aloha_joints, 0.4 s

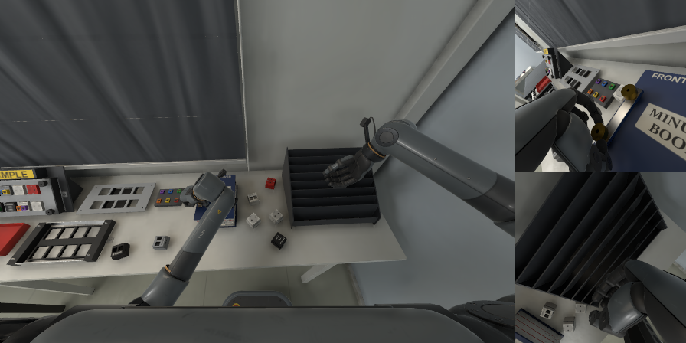R joints 20 76 -23 115 97 -80 122, 500 -250 253, -3 87 -50, 2 -50 -87, 13, tips 17 32 123, 25 62 125, 6 61 125, -14 62 121. L joints 1 9 -26 104 -29 -103 91, 473 237 102, 0 -1 -100, -33 -94 1, 10, tips 17 -27 108, 25 -63 109, 6 -44 69, -13 -40 61. Torso joints 722. Base. Head 0 50. Camera 127 0 722, 64 0 -77, 0 -100 0
[0.016, 0.155, -0.452, 1.807, -0.503, -1.798, 1.582, 0.11, 0.017, -0.027, 0.108, 0.025, -0.063, 0.109, 0.006, -0.044, 0.069, -0.013, -0.040, 0.061, 0.354, 1.320, -0.398, 2.003, 1.692, -1.393, 2.133, 0.14, 0.017, 0.032, 0.123, 0.025, 0.062, 0.125, 0.006, 0.061, 0.125, -0.014, 0.062, 0.121, 0.722, 0.000, 0.000, 0.000, -0.002, 0.880]

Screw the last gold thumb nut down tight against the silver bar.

[0.018, 0.157, -0.446, 1.805, -0.500, -1.795, 1.580, 0.00, 0.017, -0.031, 0.105, 0.025, -0.058, 0.107, 0.006, -0.044, 0.066, -0.013, -0.041, 0.058, 0.356, 1.319, -0.400, 2.004, 1.691, -1.394, 2.135, 0.14, 0.017, 0.032, 0.123, 0.024, 0.062, 0.125, 0.006, 0.061, 0.125, -0.014, 0.062, 0.121, 0.722, 0.000, 0.000, 0.000, -0.002, 0.880]
